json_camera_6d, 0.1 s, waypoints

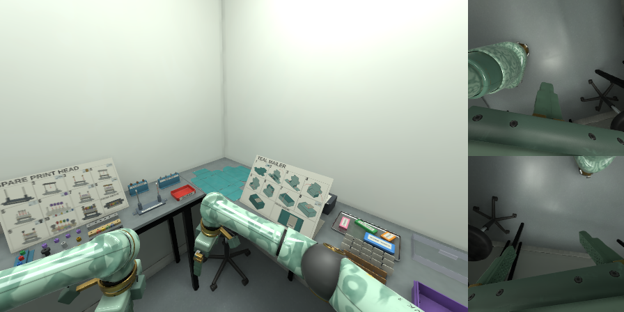R -90 333 544, -17 90 40, -34 33 -88, 110. L -260 395 394, -5 95 29, -18 -30 94, 0. Base. Head -5 21. Camera 609, 0 -93 -36
{"right": {"position": [-0.090, 0.333, 0.544], "rotation": [0.925, 0.284, -0.251, -0.340, 0.328, -0.882], "gripper": 0.110}, "left": {"position": [-0.260, 0.395, 0.394], "rotation": [-0.981, 0.003, -0.192, -0.184, -0.299, 0.936], "gripper": 0.000}, "base": [0.000, 0.000, 0.000], "head": [-0.089, 0.367]}

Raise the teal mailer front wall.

{"right": {"position": [-0.090, 0.333, 0.544], "rotation": [0.925, 0.284, -0.251, -0.340, 0.328, -0.882], "gripper": 0.110}, "left": {"position": [-0.260, 0.395, 0.394], "rotation": [-0.978, 0.005, -0.206, -0.199, -0.299, 0.933], "gripper": 0.000}, "base": [0.003, 0.002, -0.003], "head": [-0.089, 0.367]}
